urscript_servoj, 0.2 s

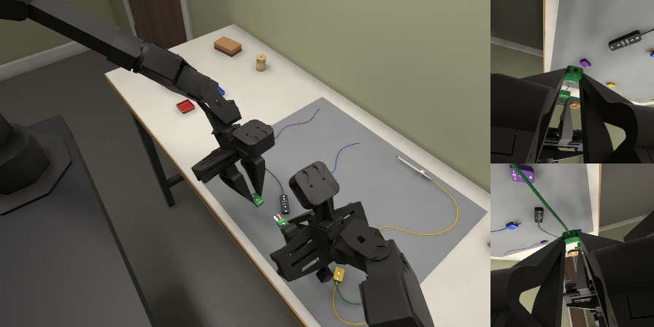R joints 44 41 73 51 43 -77, 432 33 102, 0 72 -69, -100 1 2, 15. L joints 34 23 102 46 38 -82, 422 116 98, 8 -59 -80, 99 12 2, 15. Camera 243 -132 569, 34 52 -78, 83 -56 -1
servoj([0.7614, 0.7138, 1.2790, 0.8868, 0.7456, -1.3457]) # right
rq_move(198) # right
servoj([0.5950, 0.3949, 1.7827, 0.8014, 0.6651, -1.4346]) # left
rq_move(196) # left

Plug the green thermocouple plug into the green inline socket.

servoj([0.7941, 0.7315, 1.2451, 0.8651, 0.7358, -1.3034]) # right
rq_move(236) # right
servoj([0.5616, 0.4200, 1.7518, 0.8785, 0.7517, -1.5861]) # left
rq_move(237) # left
